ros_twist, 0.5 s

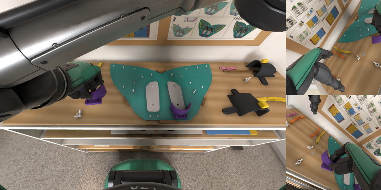R 345 153 151, 10 0 -99, 99 -1 10, 0, tips 14 40 124, 23 52 126, 6 55 125, -10 42 56, -22 42 51. L 429 348 191, 0 0 -100, -85 53 0, 96, tips 15 12 123, 21 -106 124, 4 -106 125, -13 -107 122, -28 -104 102. Base. Head 0 43. Camera 170 -1 392, 58 0 -82, 0 -100 0

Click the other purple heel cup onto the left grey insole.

right_twist: {linear: {x: 0.000, y: 0.000, z: 0.000}, angular: {x: 0.00, y: 0.00, z: 0.00}}
right_gripper: {position: 0.000}
right_thumb: {thumb_x: -0.001, thumb_y: -0.002, thumb_z: 0.002}
right_index: {index_x: 0.000, index_y: 0.000, index_z: 0.000}
right_middle: {middle_x: 0.000, middle_y: 0.000, middle_z: 0.000}
right_ring: {ring_x: 0.001, ring_y: 0.003, ring_z: -0.003}
right_little: {little_x: 0.000, little_y: 0.000, little_z: 0.000}
left_twist: {linear: {x: 0.000, y: -0.001, z: 0.000}, angular: {x: 0.00, y: 0.00, z: 0.00}}
left_gripper: {position: 0.096}
left_thumb: {thumb_x: 0.000, thumb_y: 0.000, thumb_z: 0.000}
left_index: {index_x: 0.000, index_y: 0.000, index_z: 0.000}
left_middle: {middle_x: 0.000, middle_y: 0.000, middle_z: 0.000}
left_ring: {ring_x: 0.000, ring_y: 0.000, ring_z: 0.000}
left_little: {little_x: 0.000, little_y: 0.000, little_z: 0.000}
cmd_vel: {linear: {x: 0.003, y: -0.262}, angular: {z: -0.003}}
head: {pan: 0.00, tilt: 0.00}
